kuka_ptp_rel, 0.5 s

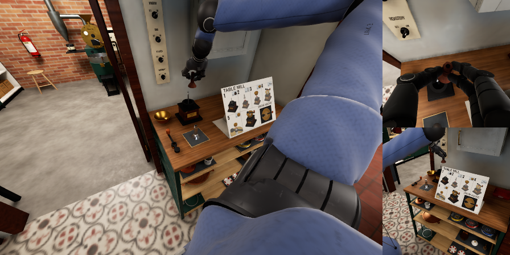R joints 2 117 7 125 -69 -14 -106, 662 -649 299, 57 -38 -73, -56 -83 -1, 12, tips 0 -19 176, 15 18 178, -15 14 177. Torso joints 602. Base. Head -46 40. Camera 113 -69 577, 53 -55 -65, -72 -70 0

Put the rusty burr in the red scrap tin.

PTP_REL {A1 12.26, A2 -3.67, A3 -15.83, A4 -6.06, A5 1.43, A6 -0.85, A7 -7.22}
GRIP(0.6)
